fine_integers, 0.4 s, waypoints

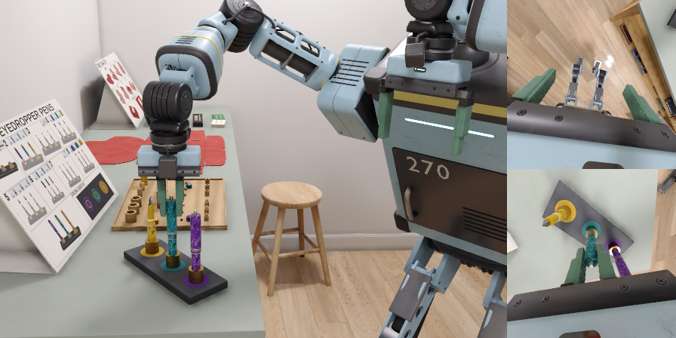R 552 -344 138, 0 1 -100, -75 67 0, 19. L 363 42 326, 0 0 -100, 0 -100 0, 110. Base. Camera 1083 393 526, -68 -66 -32, -71 71 2
55236,-34386,13789,-12814,28611,88,1868,36339,4160,32603,31413,3,-4,11000,0,0,0

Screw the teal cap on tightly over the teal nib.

55241,-34273,13592,-20639,23704,-29,3368,36338,4149,32602,31414,2,-2,11000,-4,-1,-1
